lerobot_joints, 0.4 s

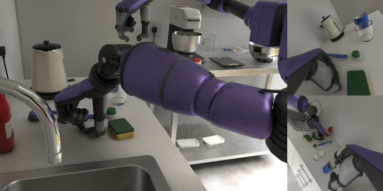R joints 3 99 20 114 101 -64 8, 649 -593 235, 3 1 -100, 94 34 3, 23, tips 29 47 196, 29 117 198, 11 76 129, -17 70 116, -37 68 104. L joints 86 0 -79 60 70 -57 11, 904 -198 2, 2 -3 -100, -64 77 -4, 8, tips 29 -57 195, 30 -107 197, 11 -76 122, -17 -71 110, -37 -69 99. Torso joints 403. Camera 964 671 491, -27 -89 -38, -96 27 4
{"right_j1.pos": 3.1, "right_j2.pos": 98.9, "right_j3.pos": 20.0, "right_j4.pos": 113.7, "right_j5.pos": 100.8, "right_j6.pos": -64.2, "right_j7.pos": 7.7, "right_grip.pos": 14, "right_thumb_x.pos": 28.8, "right_thumb_y.pos": 47.5, "right_thumb_z.pos": 195.7, "right_index_x.pos": 29.4, "right_index_y.pos": 116.9, "right_index_z.pos": 198.2, "right_middle_x.pos": 11.0, "right_middle_y.pos": 76.2, "right_middle_z.pos": 129.5, "right_ring_x.pos": -17.1, "right_ring_y.pos": 70.3, "right_ring_z.pos": 116.0, "right_little_x.pos": -37.3, "right_little_y.pos": 68.3, "right_little_z.pos": 104.3, "left_j1.pos": 86.5, "left_j2.pos": -0.1, "left_j3.pos": -79.1, "left_j4.pos": 60.0, "left_j5.pos": 70.5, "left_j6.pos": -56.6, "left_j7.pos": 10.5, "left_grip.pos": 5, "left_thumb_x.pos": 29.1, "left_thumb_y.pos": -57.3, "left_thumb_z.pos": 194.6, "left_index_x.pos": 30.2, "left_index_y.pos": -107.4, "left_index_z.pos": 196.6, "left_middle_x.pos": 11.2, "left_middle_y.pos": -75.6, "left_middle_z.pos": 122.2, "left_ring_x.pos": -16.9, "left_ring_y.pos": -70.6, "left_ring_z.pos": 109.7, "left_little_x.pos": -36.8, "left_little_y.pos": -69.4, "left_little_z.pos": 98.9, "t1.pos": 402.9}

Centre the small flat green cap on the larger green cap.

{"right_j1.pos": 3.2, "right_j2.pos": 98.8, "right_j3.pos": 20.0, "right_j4.pos": 113.7, "right_j5.pos": 100.8, "right_j6.pos": -64.2, "right_j7.pos": 7.7, "right_grip.pos": 14, "right_thumb_x.pos": 28.9, "right_thumb_y.pos": 48.0, "right_thumb_z.pos": 195.7, "right_index_x.pos": 29.4, "right_index_y.pos": 115.9, "right_index_z.pos": 198.1, "right_middle_x.pos": 11.0, "right_middle_y.pos": 76.3, "right_middle_z.pos": 129.7, "right_ring_x.pos": -17.2, "right_ring_y.pos": 70.4, "right_ring_z.pos": 115.5, "right_little_x.pos": -37.2, "right_little_y.pos": 68.6, "right_little_z.pos": 104.1, "left_j1.pos": 86.9, "left_j2.pos": -0.2, "left_j3.pos": -78.8, "left_j4.pos": 60.2, "left_j5.pos": 70.6, "left_j6.pos": -57.2, "left_j7.pos": 10.7, "left_grip.pos": 3, "left_thumb_x.pos": 29.2, "left_thumb_y.pos": -58.8, "left_thumb_z.pos": 194.5, "left_index_x.pos": 30.1, "left_index_y.pos": -106.0, "left_index_z.pos": 196.2, "left_middle_x.pos": 11.3, "left_middle_y.pos": -76.5, "left_middle_z.pos": 113.8, "left_ring_x.pos": -17.3, "left_ring_y.pos": -71.9, "left_ring_z.pos": 101.7, "left_little_x.pos": -37.1, "left_little_y.pos": -71.4, "left_little_z.pos": 91.9, "t1.pos": 402.9}
